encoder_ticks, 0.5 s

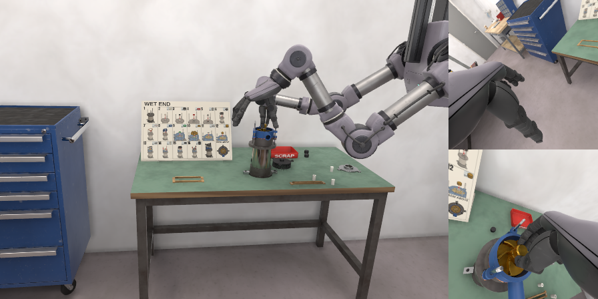R joints 47 -1 51 -38 -103 95, 613 -364 259, 0 1 -100, -18 -98 -1, 19, tips 13 29 124, 22 64 125, 5 63 125, -12 42 56, -28 40 51. L joints 39 3 105 3 -107 1, 590 285 412, 0 0 -100, -100 0 0, 96, tips 15 12 123, 26 -105 124, 5 -106 125, -16 -106 122, -40 -102 103. Torso joints 518. Base. Camera 493 1326 653, 17 -94 -30, -98 -19 4
2579,2033,2630,1619,877,3124,19,13,29,124,22,64,125,5,63,125,-12,42,56,-28,40,51,2493,2080,3247,2081,826,2056,96,15,12,123,26,-105,124,5,-106,125,-16,-106,122,-40,-102,103,518,0,0,2048

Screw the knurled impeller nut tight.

2662,2037,2476,1651,834,3303,5,16,39,121,22,60,124,5,59,124,-12,43,56,-28,40,51,2494,2080,3246,2082,826,2057,96,15,12,123,26,-105,124,5,-106,125,-16,-106,122,-40,-102,103,518,0,0,2048
